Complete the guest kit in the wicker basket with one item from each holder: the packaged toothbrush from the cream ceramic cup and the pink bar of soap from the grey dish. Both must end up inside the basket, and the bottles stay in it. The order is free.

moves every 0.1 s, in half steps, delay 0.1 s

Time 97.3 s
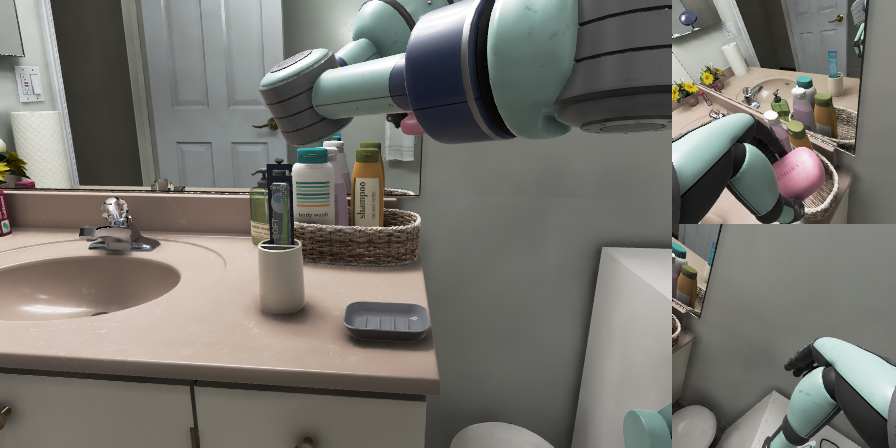C516 R615489436500600500513500599096t515488623i521606624m504606625r487607622e686466387 L539518471519596522582497443050t515486624i521420625m504420625r488422622e494502391

L494538523502488496500
L496524508
hold
hold
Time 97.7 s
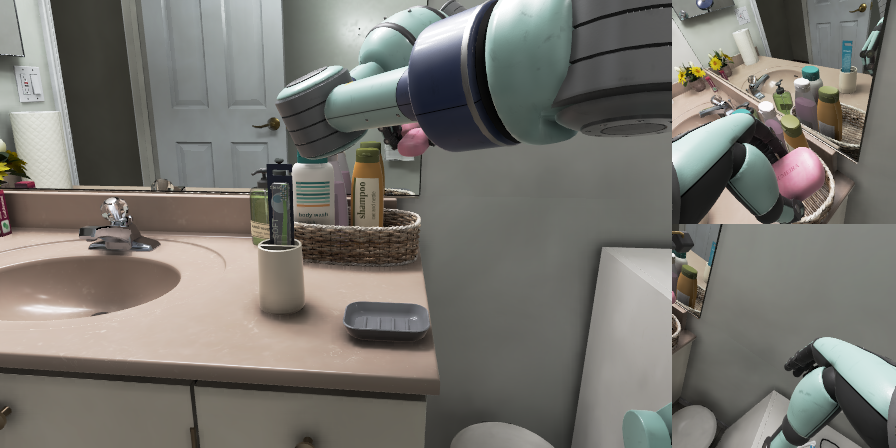C516 R614489436500600500513500599096t515488623i521606624m504606625r487607622e686466387 L538523475519595524585496448050t515486624i521420625m504420625r488422622e496505392

hold
hold
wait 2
L502496496
hold
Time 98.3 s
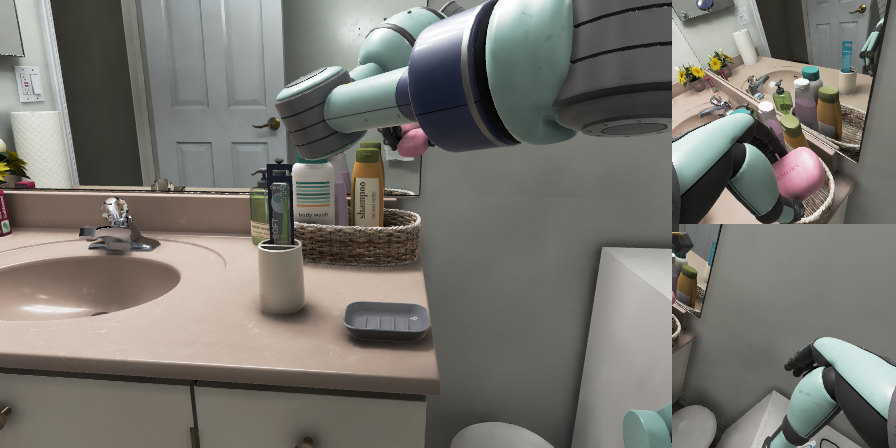C516 R614489436500600500513500599096t515488623i521606624m504606625r487607622e686466387 L538523475519595524585496448050t515486624i521420625m504420625r488422622e496505392

hold
L499498496
hold
L496510501
L490530510500498500500
L484552516499496498500
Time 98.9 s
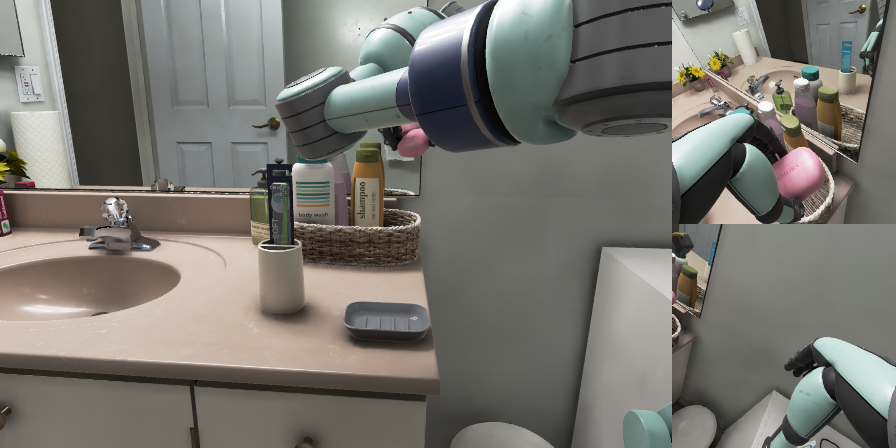C516 R615489436500600500513500599096t515488623i521606624m504606625r487607622e686466387 L537526476519595524586496448050t515486624i521420625m504420625r488422621e496506391

L478568518499498498500
L474578516
L472582512498500501500e509526499
L476578507
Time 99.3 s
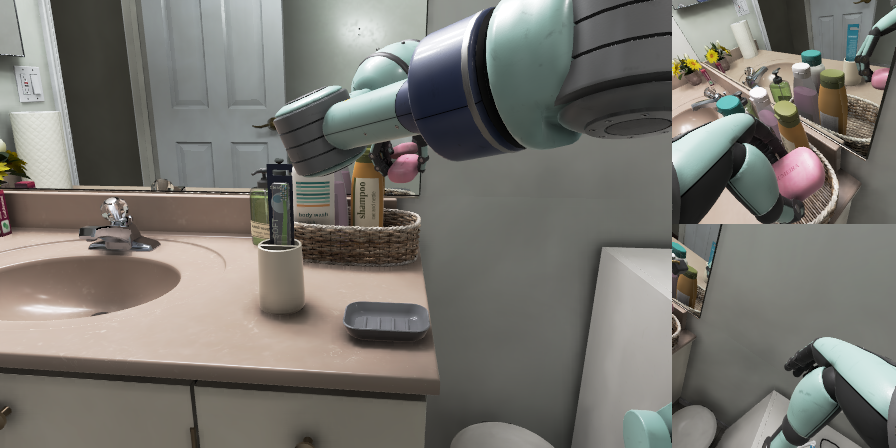C516 R614489436500600500513500599096t515488623i521606624m504606625r487607622e686466387 L533541480520595523586495449050t515486624i521420625m504420625r488422621e494512389

L479570505500498500500
L485562503
L488560504
L490558502499498498500
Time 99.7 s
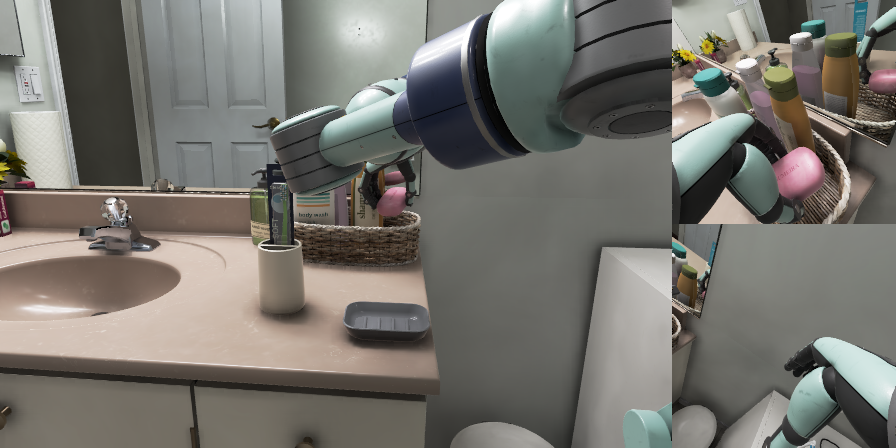C516 R615489436500600500513500599096t515488623i521606624m504606625r487607622e686466387 L529557482519596523586495450050t515486624i521420625m504420625r488422621e494518387

L493560500
L494558499
L496556498e525520512
L496544498
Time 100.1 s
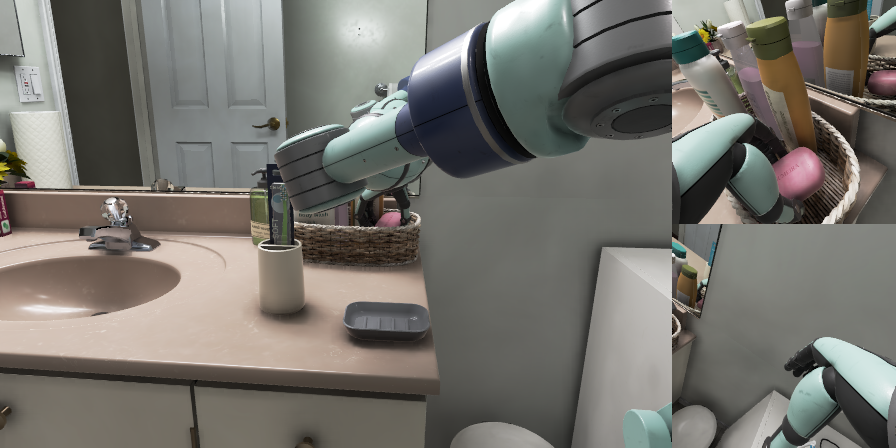C516 R615489436500600500513500599096t515488623i521606624m504606625r487607622e686466387 L527571483520596522587493450050t515486624i521420625m504420625r488422621e495522386

L498530497
L499518496
hold
hold
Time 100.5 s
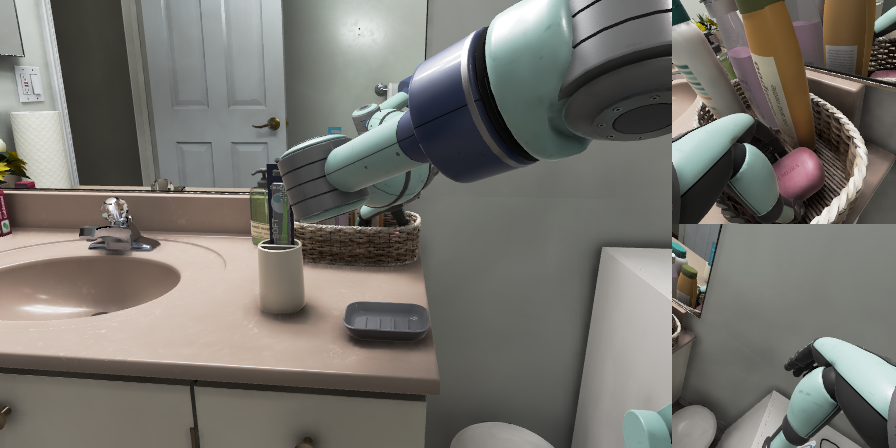C516 R615489436500600500513500599096t515488623i521606624m504606625r487607622e686466387 L527577483520596522587494450050t515486624i521420625m504420625r488422621e496524385

hold
L500500497t499493499i500504500m500501500r500501500
Lt501500500i500501500m500501500r500501500
Lt500501500i500499500m500499500r500499500
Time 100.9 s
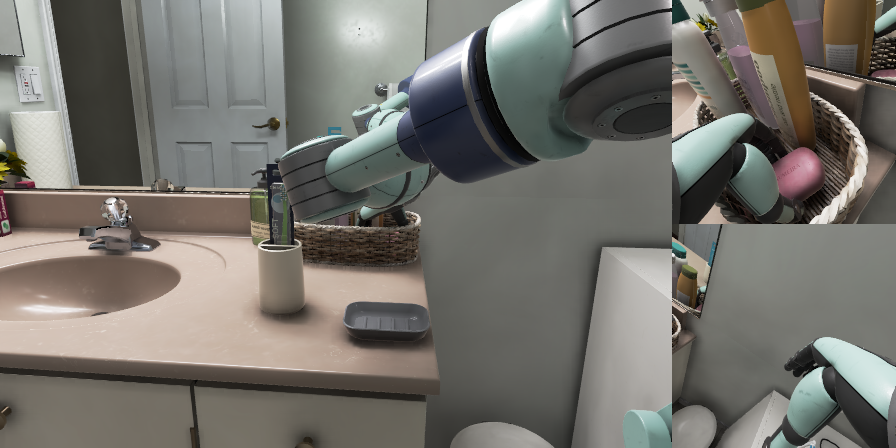C516 R615489436500600500513500599096t515488623i521606624m504606625r487607622e686466387 L527577483520596522587494450051t515486624i521420625m504420625r488422621e496524385

hold
Lt499500500i500499500m500498500r500498500
Lt500501500i500499500r500498500
Lt500502500i500497500m500497500r500497500
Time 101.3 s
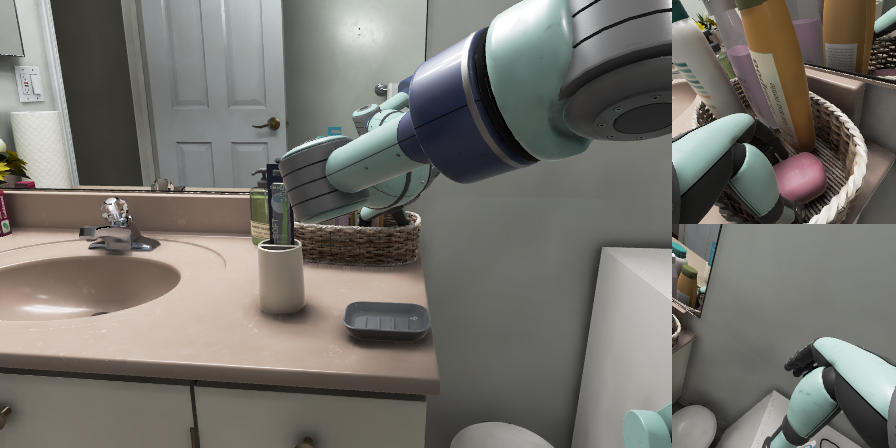C516 R615489436500600500513500599096t515488623i521606624m504606625r487607622e686466387 L527577483520596522587494450054t515488624i521418625m504419625r488421621e496524385

Li500498500m500499500
Lm500499500r500497500
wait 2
Lr500499500
L499488496
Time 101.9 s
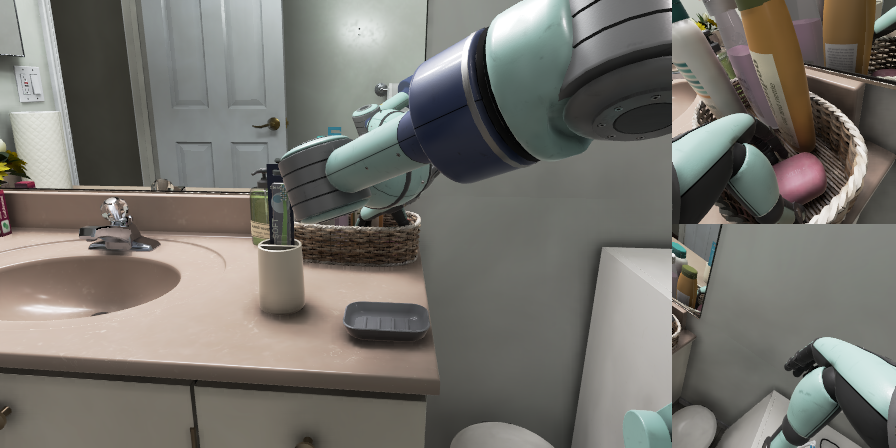C516 R615489436500600500513500599096t515488623i521606624m504606625r487607622e686466387 L527577483520596522587494450058t515490624i521416625m504417625r488417621e496524385

L499474496
L502458496
L505444497
L504434495501500502500
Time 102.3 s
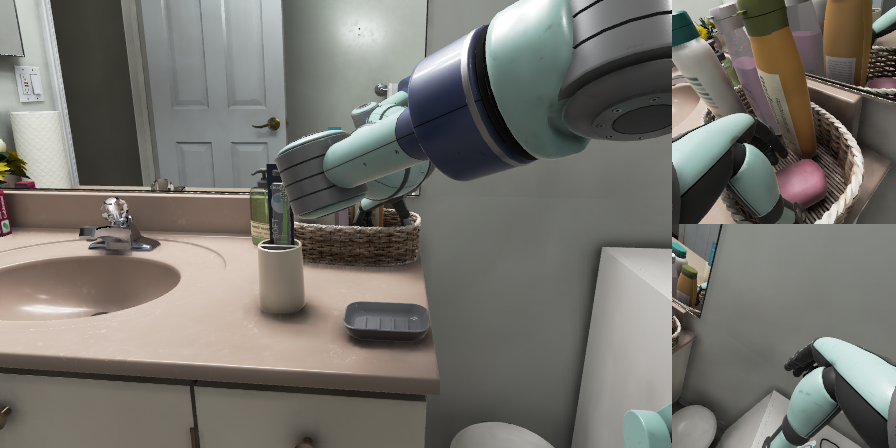C516 R614489436500600500513500599096t515488623i521606624m504606625r487607622e686466387 L527569483520596522587494450058t515490624i521416625m504417625r488416621e495522386

L507432493
L511428492e515474521
L516418491500502500500e513466522
L520408486502502499500
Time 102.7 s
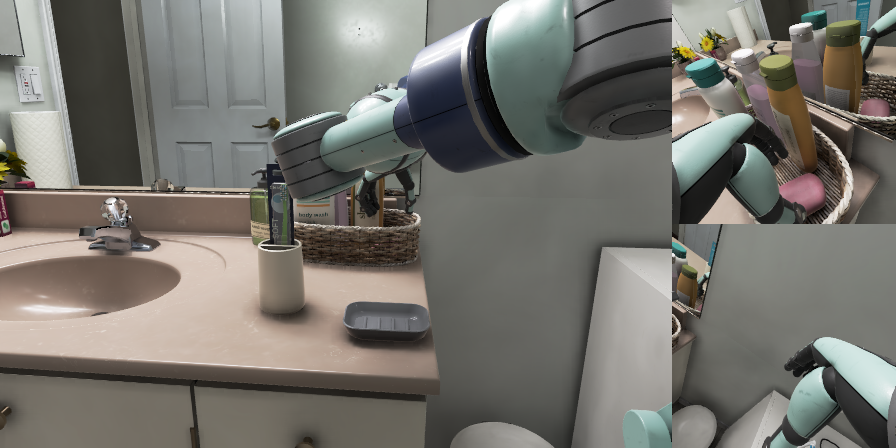C516 R614489436500600500513500599096t515488623i521606624m504606625r487607622e686466387 L530551482519596523586495450058t515490624i521416625m504417625r488416621e494515388

L525404483
L526398482501502502500
L528398480501506502500
L522402475499510506500
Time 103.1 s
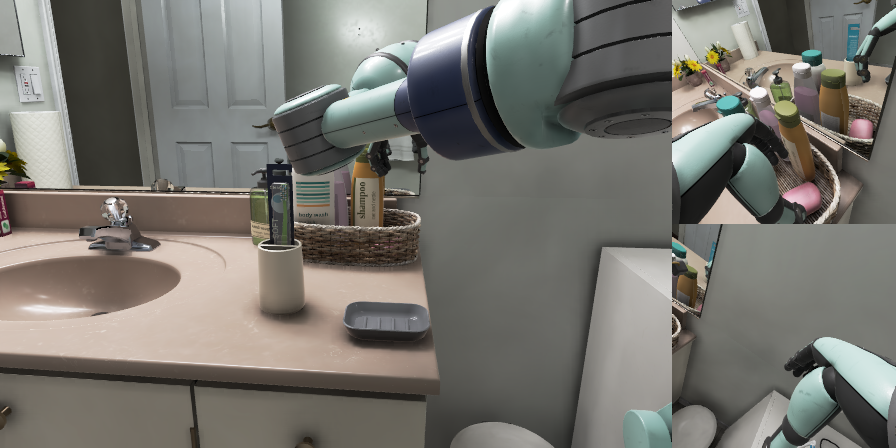C516 R615489436500600500513500599096t515488623i521606624m504606625r487607622e686466387 L535531479519595523585496448058t515490624i521416625m504417625r488416621e495508391

L510408466496516512500e513456518
L497428461493522517500
L481454459489526520500
L472476461489528522500
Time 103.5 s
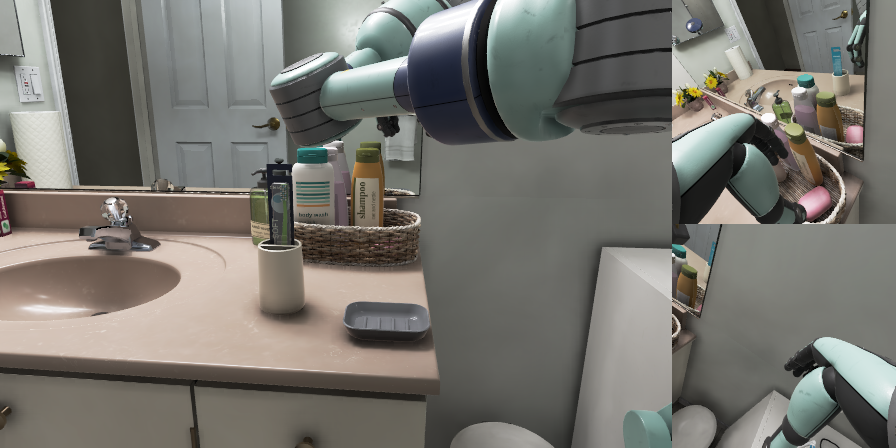C516 R615489436500600500513500599096t515488623i521606624m504606625r487607622e686466387 L534515470508599515574504433058t515490624i521416625m504417625r488416621e493500390

L469490466489526522500
L467500467489526522500
L466506465489526522500
L465506464489526522500
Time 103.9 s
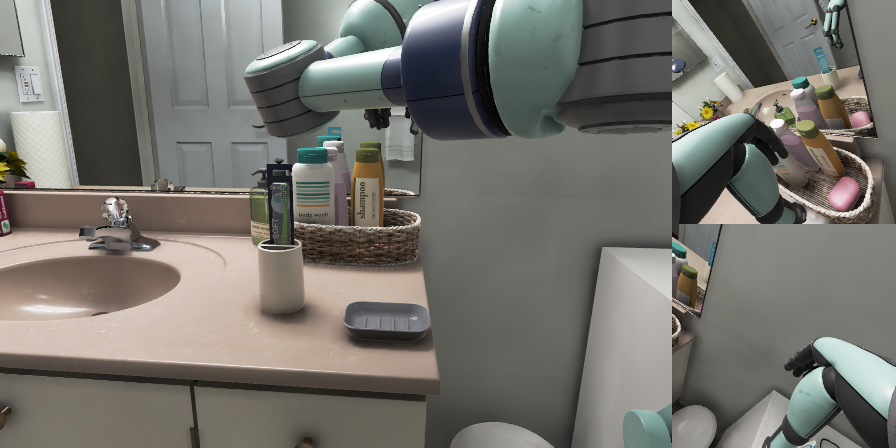C516 R615489436500600500513500599096t515488623i521606624m504606625r487607622e686466387 L527516464495600508560509421058t515490624i521416625m504417625r488416621e486498384

L465506464487526524500
L466506465487526524500
L467504464489524522500
L466502463489524522500
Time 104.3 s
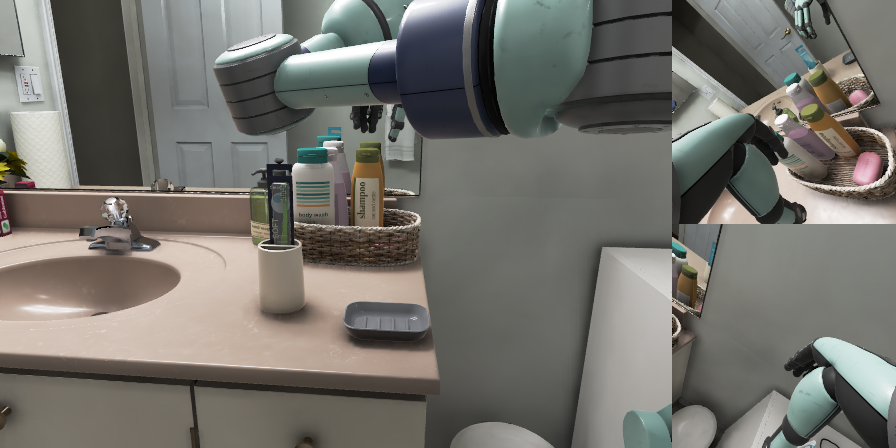C516 R614489436500600500513500599096t515488623i521606624m504606625r487607622e686466387 L518517456478597502541511410058t515490624i521416625m504417625r488416621e479497377

L467502460487524524500
L467500460487524524500
L468500459487526524500
L468500459489526522500
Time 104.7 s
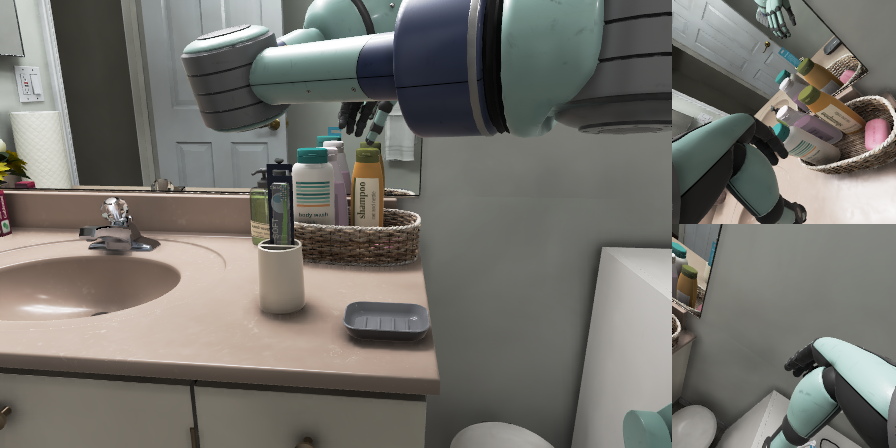C516 R615489436500600500513500599096t515488623i521606624m504606625r487607622e686466387 L510517448460592499521508403058t515490624i521416625m504417625r488416621e473495369

L468498459489524522500
L470498457487524524500
L469498456487524524500
L466500455488524525500
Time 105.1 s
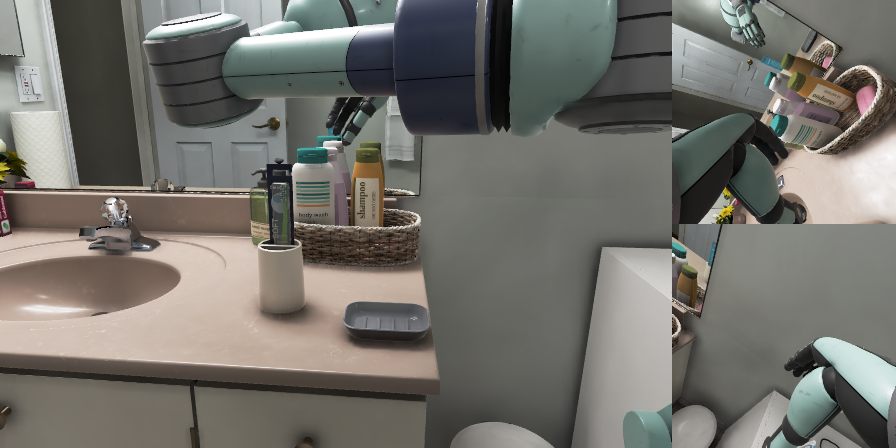C516 R615489436500600500513500599096t515488623i521606624m504606625r487607622e686466387 L503517439444583500501501400058t515490624i521416625m504417625r488416621e468493359

L464502457490524524500
L464508459489522522500
L464514462489520520500
L465520471492516516500
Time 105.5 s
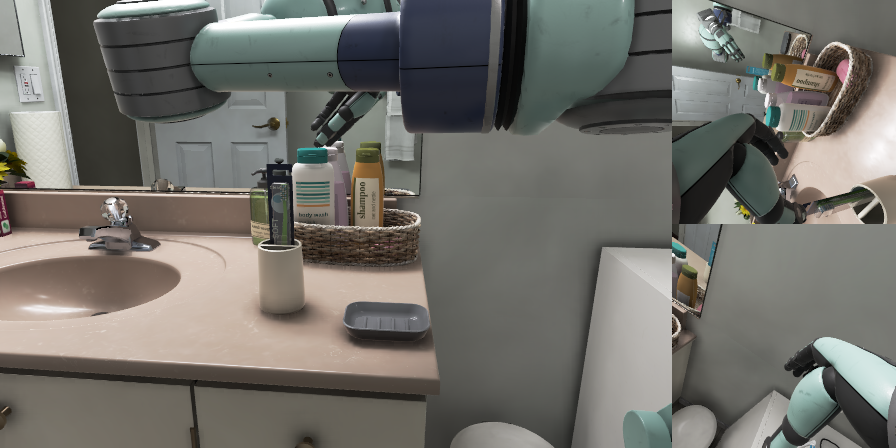C516 R614489436500600500513500599096t515488623i521606624m504606625r487607622e686466387 L495519430431572505484492402058t515490624i521416625m504417625r488416621e463492347

L469526480495510511500
L478524489497506507500
L488512494
hold
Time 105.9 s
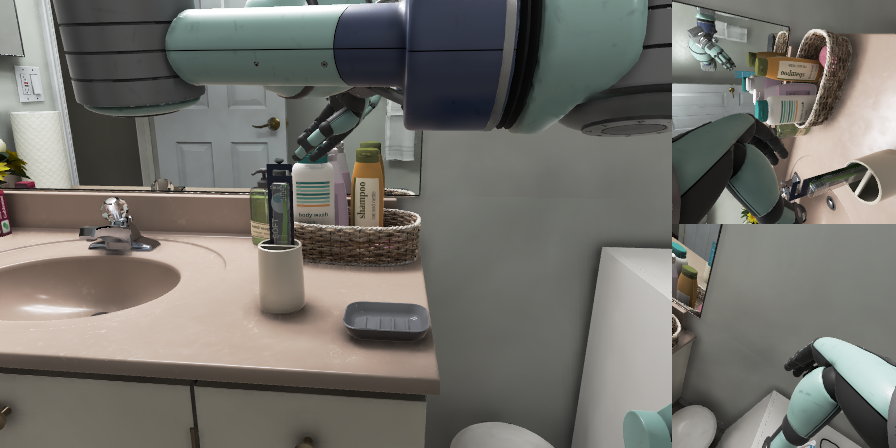C516 R614489436500600500513500599096t515488623i521606624m504606625r487607622e686466387 L489523428427568507480488403058t515490624i521416625m504417625r488416621e461491340

hold
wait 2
L490516502500498500500t500496500i500504500m500503500r500504500
L477534506501498502500t500493500i500507500m500507500r500507500
L467548506501498502500t500490500i500510500m500510500r500510500
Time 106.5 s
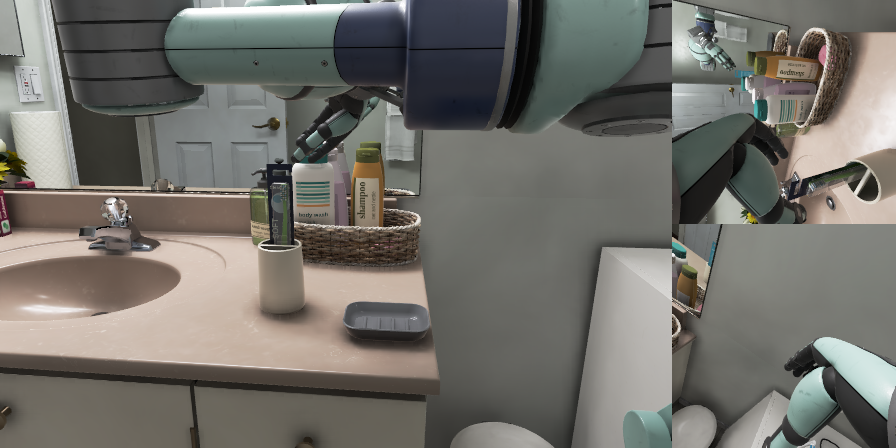C516 R615489436500600500513500599096t515488623i521606624m504606625r487607622e686466387 L488526429427568506481488403054t515488625i521418625m504418625r488418621e461491339

L465554505501498502500t500489500i500511500m500511500r500510500
L466550504t500497500i500502500m500501500r500505500
L471544501t500502500i499500500m500500501r500501500
L477536499500500500500t499500500i500502500m500502500r500502500
